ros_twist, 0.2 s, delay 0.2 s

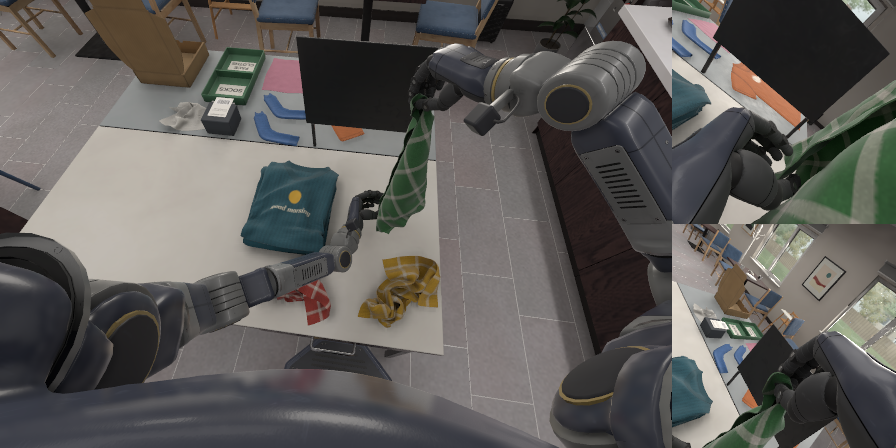R 530 -79 1348, 32 29 -90, 67 60 43, 0, tips 15 46 121, 21 57 125, 4 57 124, -13 53 122, -28 55 109. L 556 -66 984, 52 -83 -21, -84 -53 0, 24, tips 16 -29 124, 21 -66 125, 4 -69 125, -12 -66 122, -27 -69 110. Base. Head 8 62. Camera 98 8 1681, 46 7 -88, 14 -99 0

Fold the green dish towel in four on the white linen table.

right_twist: {linear: {x: 0.000, y: 0.000, z: 0.000}, angular: {x: 0.00, y: 0.00, z: 0.00}}
right_gripper: {position: 0.000}
right_thumb: {thumb_x: 0.000, thumb_y: 0.000, thumb_z: 0.000}
right_index: {index_x: 0.000, index_y: 0.000, index_z: 0.000}
right_middle: {middle_x: 0.000, middle_y: 0.000, middle_z: 0.000}
right_ring: {ring_x: 0.000, ring_y: 0.000, ring_z: 0.000}
right_little: {little_x: 0.000, little_y: 0.000, little_z: 0.000}
left_twist: {linear: {x: -0.006, y: -0.005, z: 0.002}, angular: {x: 0.00, y: 0.00, z: 0.00}}
left_gripper: {position: 0.012}
left_thumb: {thumb_x: 0.002, thumb_y: -0.008, thumb_z: 0.001}
left_index: {index_x: 0.000, index_y: 0.012, index_z: 0.001}
left_middle: {middle_x: 0.000, middle_y: 0.000, middle_z: 0.000}
left_ring: {ring_x: 0.000, ring_y: 0.008, ring_z: 0.000}
left_little: {little_x: 0.000, little_y: 0.016, little_z: 0.000}
cmd_vel: {linear: {x: 0.000, y: 0.000}, angular: {z: 0.00}}
head: {pan: 0.00, tilt: 0.00}
